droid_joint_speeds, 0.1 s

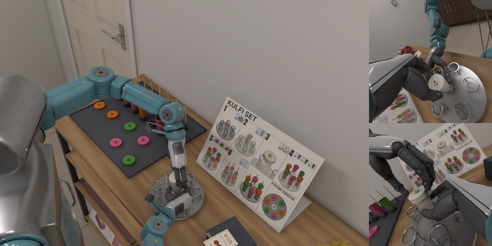R joints 49 21 -80 94 -19 -28 147, 491 110 69, 10 94 -34, 99 -11 -1, 16, tips 15 25 124, 16 68 125, 6 45 62. L joints 92 39 -94 88 115 -57 -50, 493 117 126, 0 1 -100, 0 100 1, 55, tips 15 -11 125, 21 -81 125, 4 -81 125. Torso joints 337. Base. Camera 275 -646 1083, 23 71 -67, 95 -30 1

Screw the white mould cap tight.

[-0.03, -0.01, 0.01, -0.04, -0.04, 0.03, 0.01, 0.99, 0.000, 0.000, 0.000, 0.000, 0.000, 0.000, 0.000, 0.000, 0.000, 0.67, 0.17, -0.99, 0.74, -1.13, 1.06, 2.54, 0.43, 0.000, 0.000, 0.000, 0.000, 0.000, 0.000, 0.000, 0.000, 0.000, 0.012, 0.000, 0.000, 0.00]
